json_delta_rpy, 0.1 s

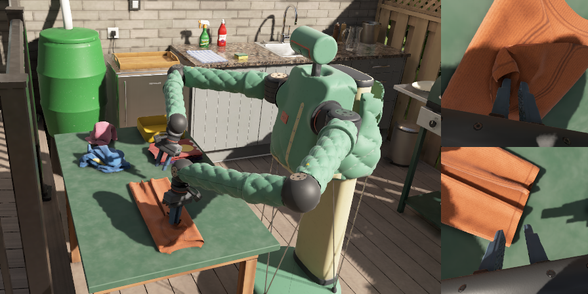R 681 -178 884, 34 0 -94, 53 -83 19, 30. L 736 159 832, 17 6 -98, 92 34 18, 14. Base. Camera 1232 1521 1856, -40 -81 -44, -91 41 7

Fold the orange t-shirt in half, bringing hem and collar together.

{"right": {"position": {"x": -2.1, "y": 0.0, "z": 0.1}, "rotation": {"roll": 1.3, "pitch": 0.2, "yaw": -3.5}}, "left": {"position": {"x": -10.7, "y": -4.0, "z": -0.4}}}
